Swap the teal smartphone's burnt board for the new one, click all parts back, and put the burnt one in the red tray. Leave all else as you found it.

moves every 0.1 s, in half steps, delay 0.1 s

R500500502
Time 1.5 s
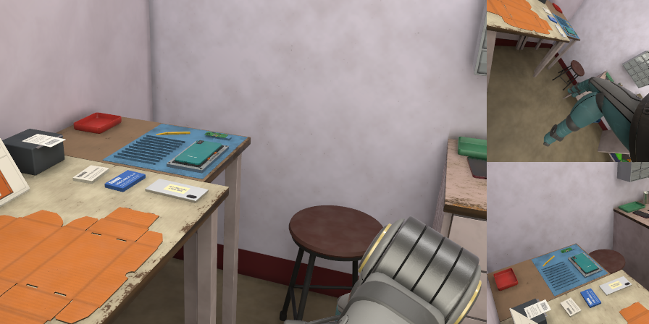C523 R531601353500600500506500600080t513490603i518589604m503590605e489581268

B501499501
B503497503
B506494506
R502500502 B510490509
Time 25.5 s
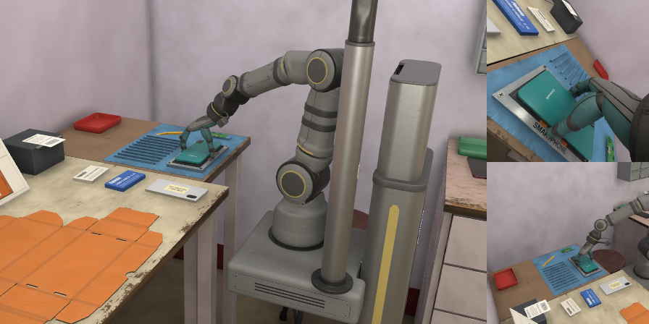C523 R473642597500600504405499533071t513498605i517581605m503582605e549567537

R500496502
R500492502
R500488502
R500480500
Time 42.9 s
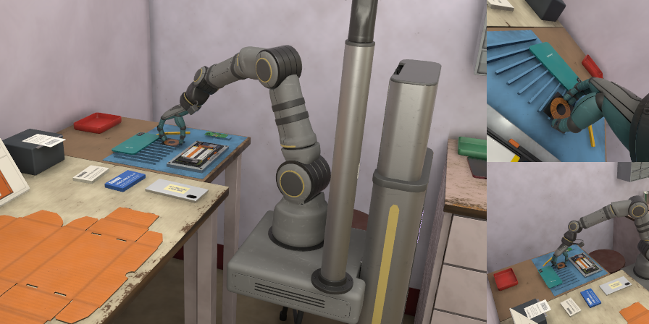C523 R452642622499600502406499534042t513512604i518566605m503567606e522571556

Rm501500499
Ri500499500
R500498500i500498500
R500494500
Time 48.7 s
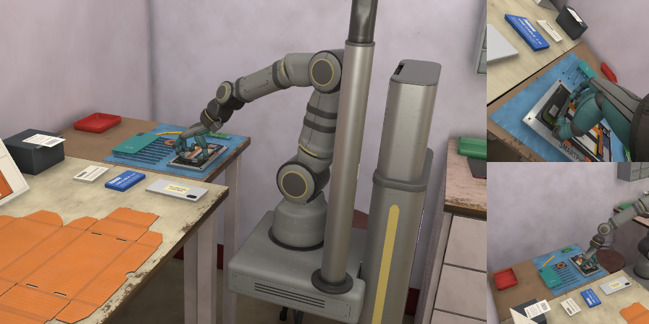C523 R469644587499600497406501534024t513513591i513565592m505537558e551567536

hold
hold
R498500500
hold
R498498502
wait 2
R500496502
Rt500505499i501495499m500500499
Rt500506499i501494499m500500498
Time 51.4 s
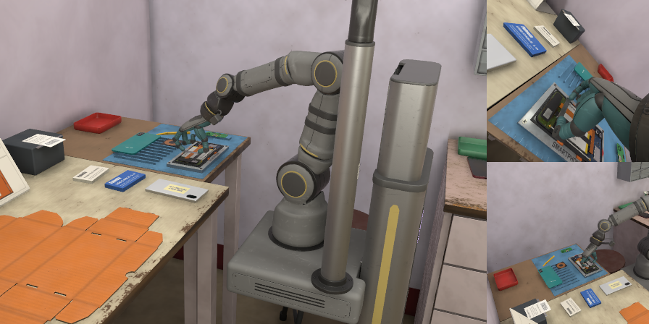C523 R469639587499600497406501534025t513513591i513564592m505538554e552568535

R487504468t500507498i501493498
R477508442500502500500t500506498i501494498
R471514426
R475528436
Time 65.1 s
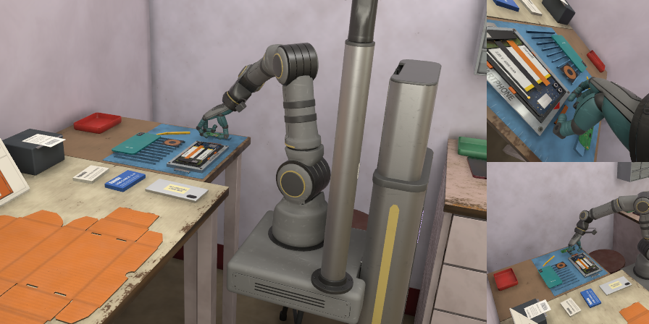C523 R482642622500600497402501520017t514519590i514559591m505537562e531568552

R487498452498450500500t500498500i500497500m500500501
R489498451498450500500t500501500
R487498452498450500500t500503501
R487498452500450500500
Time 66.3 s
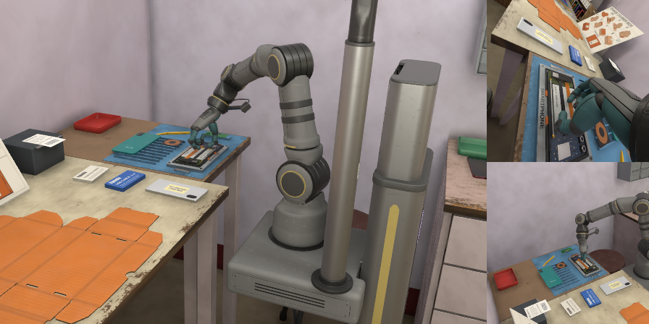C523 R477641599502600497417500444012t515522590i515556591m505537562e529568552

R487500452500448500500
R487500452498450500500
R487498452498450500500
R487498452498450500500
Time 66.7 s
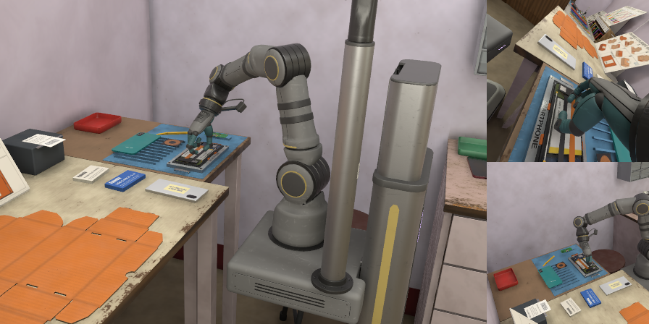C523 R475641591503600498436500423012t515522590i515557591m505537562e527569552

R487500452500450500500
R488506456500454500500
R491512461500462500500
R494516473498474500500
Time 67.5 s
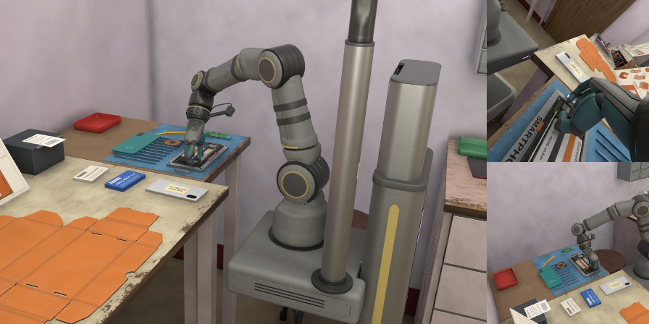C523 R472644581503600498466499406012t515522590i515557591m505537562e523570552

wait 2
Rt500503500i500498500
Rt500505500i500495500
hold
Ri501495500
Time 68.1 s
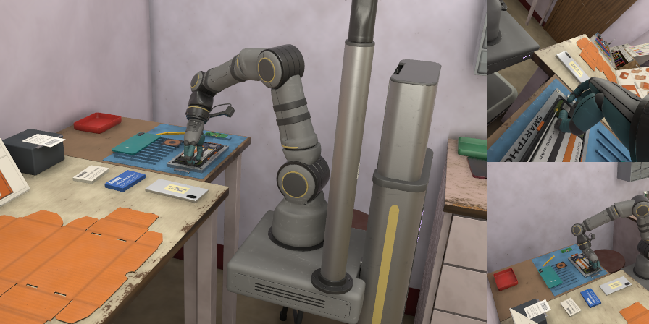C523 R472644582503600498466499406009t515524591i515555591m505537562e523570552

Rt499500500i500501500
Rt500499499i501498499
Rt500501498i500496498m500500497
hold
Rt500503499i500496499
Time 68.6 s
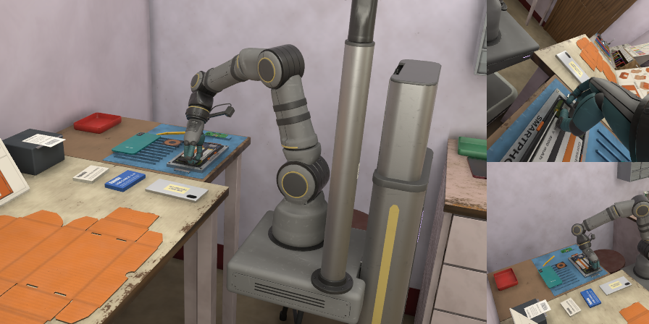C523 R472644582503600498466499406006t515525590i515552591m505537561e523570552

Rm500500497
hold
Rm500500497
hold
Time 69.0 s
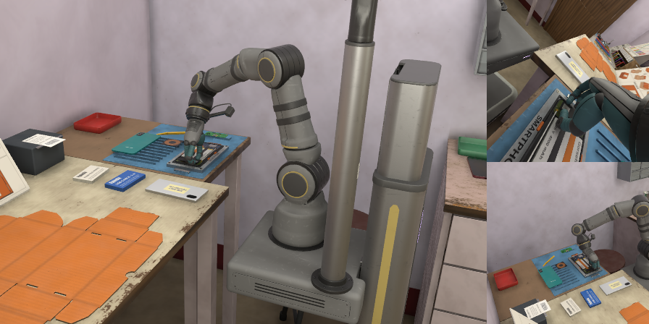C523 R472644582503600498466499406006t515525590i515551591m505537557e523570552

hold
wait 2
R500498500
hold
hold
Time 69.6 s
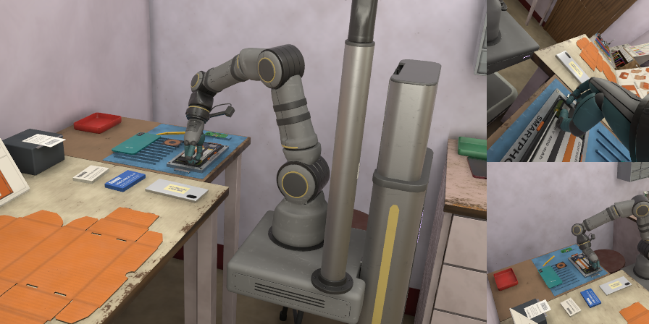C523 R472644582503600498466499406006t515525590i515551591m505537556e523570552

R500496502
hold
R500496502
Rt501504498i501495498m500500499
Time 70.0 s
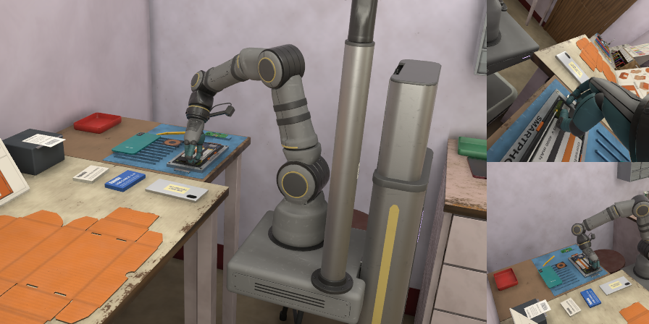C523 R472643582503600498466499406006t514525590i515551592m505537556e523570552

R500496500
hold
R500496500t501505498m500501498
hold
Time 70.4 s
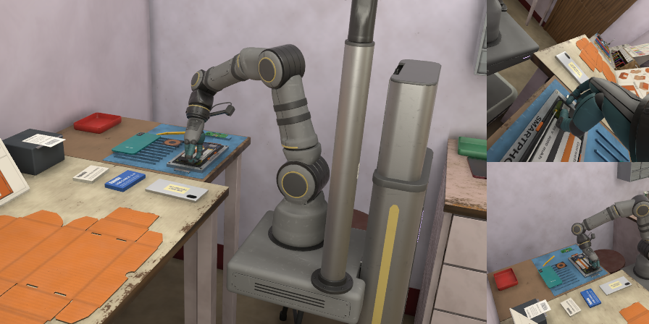C523 R472643582503600498466499406006t514525590i515551592m505537555e524569552

R498496502
R498496502
R498494500
R500490500
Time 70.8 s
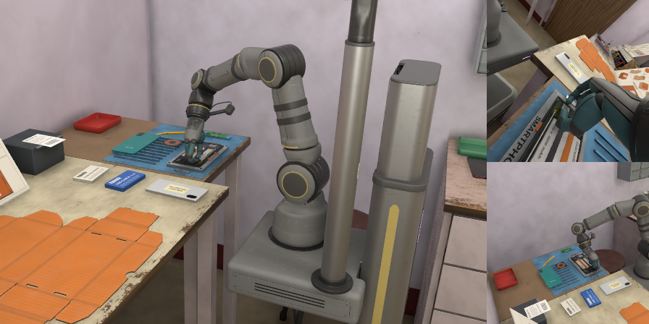C523 R472642582503600498466499406007t515525590i515551592m505538553e524569552

R500486500
R500482500
R500480500
R500484500
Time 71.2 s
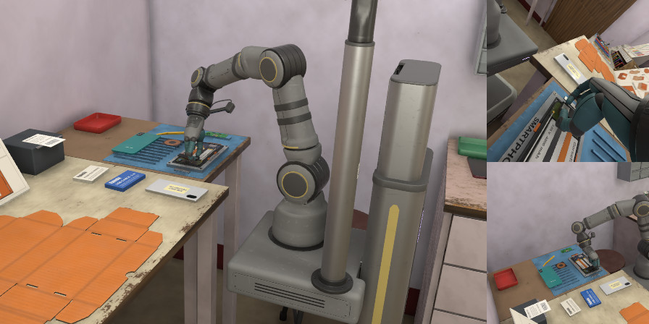C523 R472641582503600498466499406007t515525590i515551592m505538553e524569551

hold
hold
hold
hold
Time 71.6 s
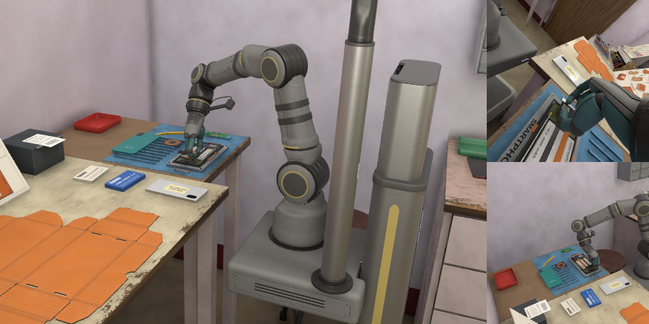C523 R472639581503600498466499406007t515525590i515551592m505538553e525569551

R502500508500508500500
R508500517500516500500
R515500529500528500500
R519498539500538500500
R523498546500544500500
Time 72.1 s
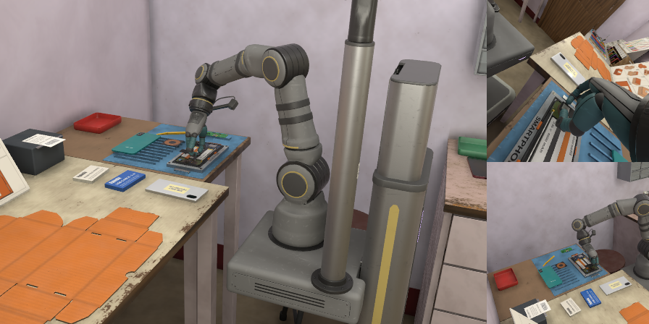C523 R474639584503600498458499409007t515525590i515551592m505538553e526569551

R523500548500548500500
R525500550500550500500
R525500548500550500500
R525500550500550500500
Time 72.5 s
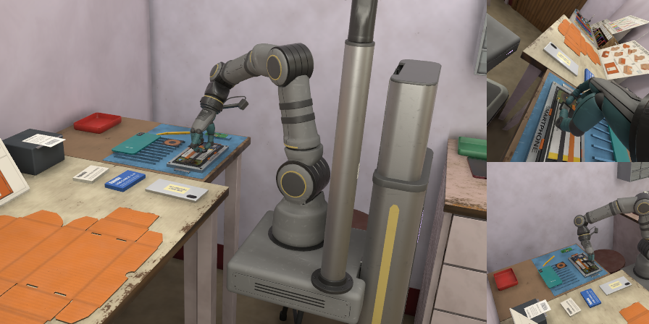C523 R477639591502600497436499423007t515525590i515551592m505538553e528568551

R523500548500550500500
R525500550500548500500
R525500548500548500500
R525500548500548500500
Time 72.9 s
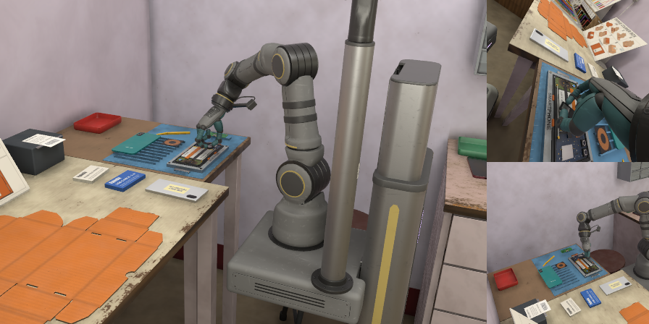C523 R481639598501600496420499440007t515525590i515551592m505538553e531568551

R525500548500550500500
R523500548500550500500
R523500550502550500500
R523500550502550500500t499505499i501494497m500500499
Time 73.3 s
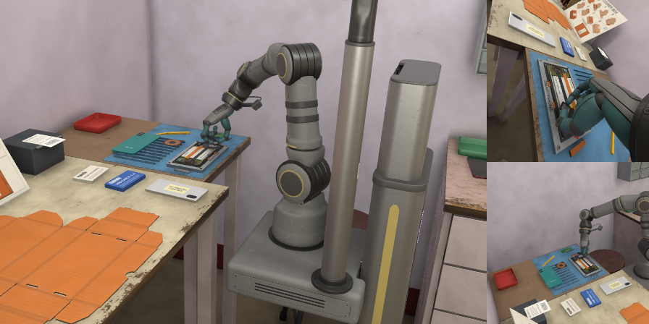C523 R485639606500600496406499466007t515525590i515552592m505538553e533568550

R525500550502550500500
R525500548500550500500
R525500548500548500500
R525500548500548500500
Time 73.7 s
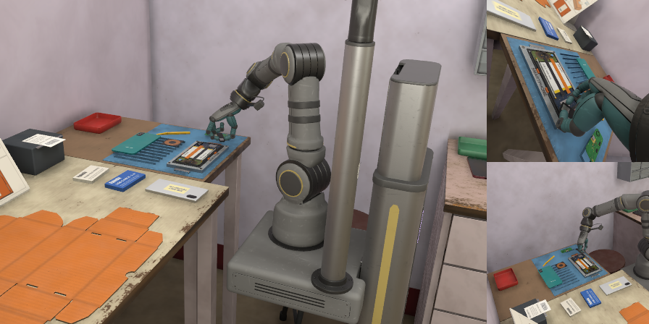C523 R488639613500600497401499489007t514525591i515551592m505538553e535567550

R523500548500548500500
R523500548500550500500
R523500548500550500500
R522508542500544500500
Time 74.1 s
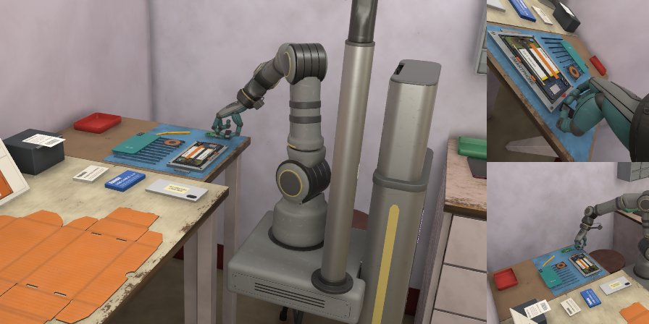C523 R492639621499600496402499518007t514525591i515551591m505538553e536567549

R518518535502536500500
R512532524502524500500t501506497
R505542513
R501540506
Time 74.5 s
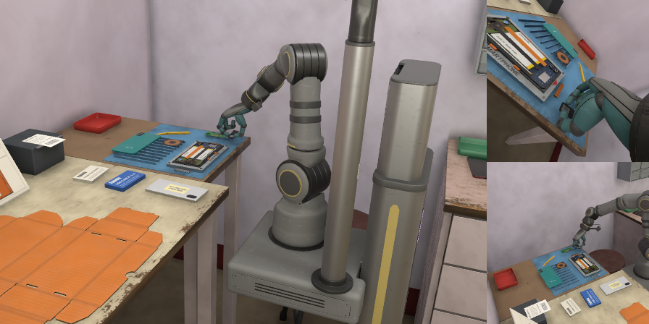C523 R495642626498600497407499537007t514525591i515551591m505538553e537567549

R500530502500502500500
R500518500
hold
hold
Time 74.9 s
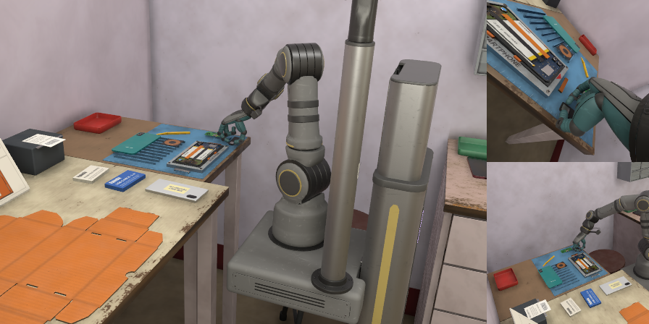C523 R495647627498600497407499538007t514525591i515551591m505538553e535567551

hold
Rt501504498i501496498
Rt500502499i500499499
Rt500499500i500501500
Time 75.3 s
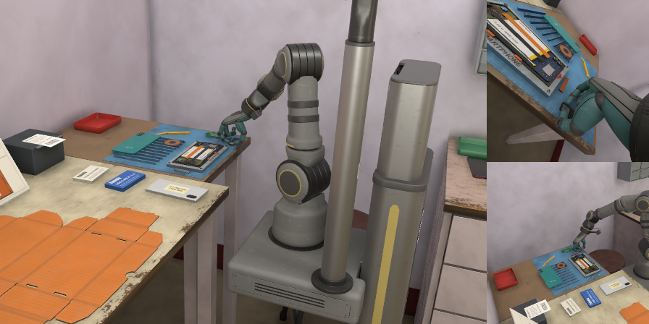C523 R495647627498600497407499538007t514525591i515551591m505538553e535568551

Rt500498500i500502500
Rt500497500i500502500
Ri499505500m500499504
Rt500499500m500500505
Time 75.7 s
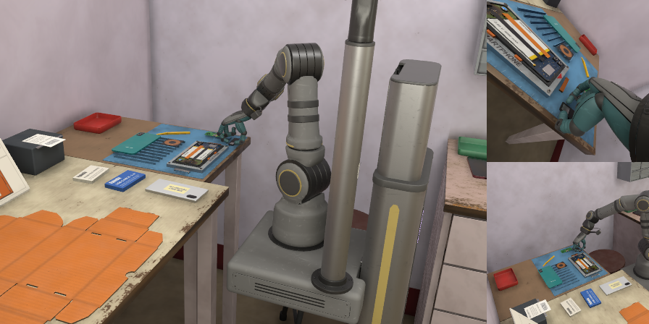C523 R495647627498600497407499538010t514522591i515553591m505538553e535568551

Rm500500505
Rm500500505
Rm500500504
Rm500499504
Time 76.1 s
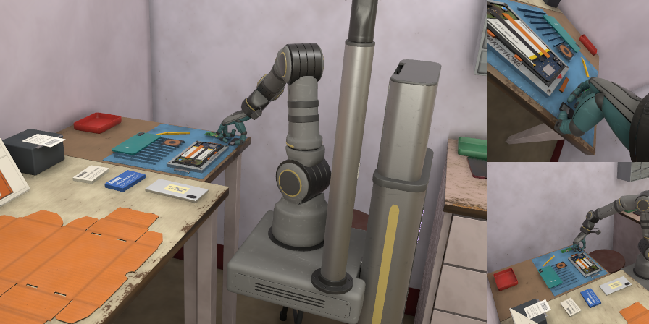C523 R495647627498600497407499538012t514522591i514556591m505537559e535568551

R498496502
R498492502m500500501
R498484500
R500478500
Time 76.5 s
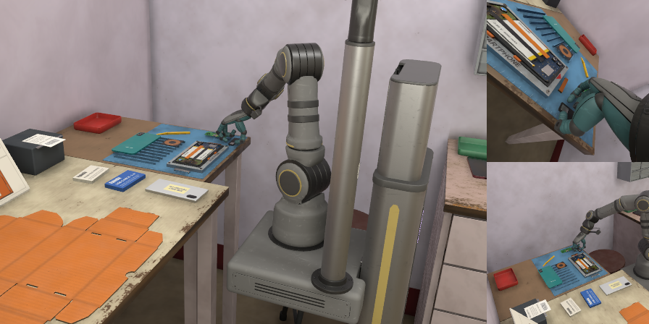C523 R495646627498600497407499538012t514522591i514557591m505536562e535568551

hold
R500488500
hold
hold
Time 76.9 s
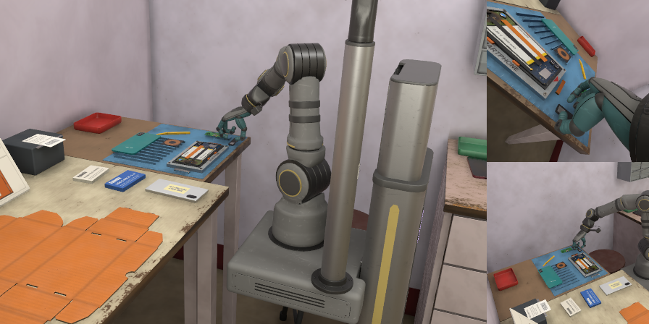C523 R495644627498600497407499538012t514522591i514557591m505537562e536567550

hold
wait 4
R488492482501502504500t501505500i501495500
R477484460501506506500
R459480427504510509500i500495500
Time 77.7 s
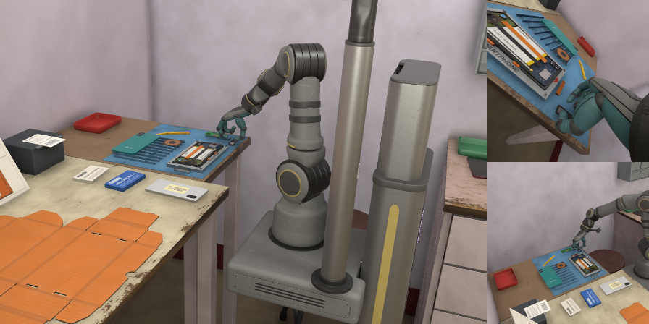C523 R495643626497600498408498538009t514524591i515554592m505537562e536567550

R450486405505512513500t500502500i500495500
R447498401507512513500
R454510414505510511500t500502500
R469518443504506507500t500502500
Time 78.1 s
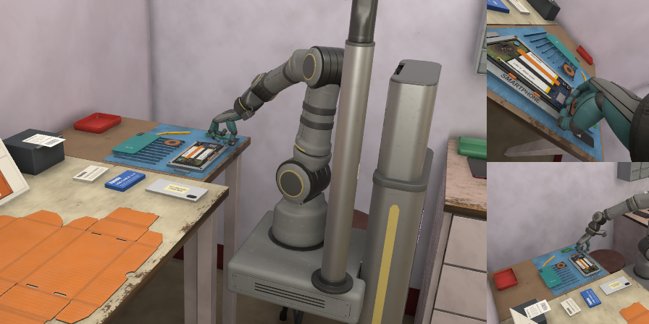C523 R487641612491600501411491544003t515527591i515549592m505537562e547567540

R483518471t500503500i500499500
R493514489t500500499i500498499
Rt500503498i501496498m500500498
Rt500500499i500499500m500500501
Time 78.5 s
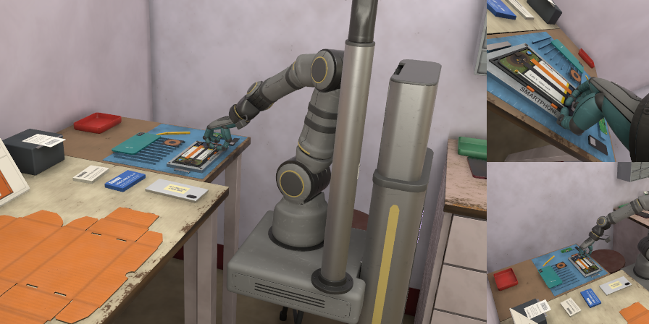C523 R485644607489599502412489545000t515529591i515548592m505537562e551568536

Rt500502499i500499499m499500500
Rt500501501i500502501m500500501
hold
Rt500501501i500499501
Rt500504501i500496501
Ri500495500
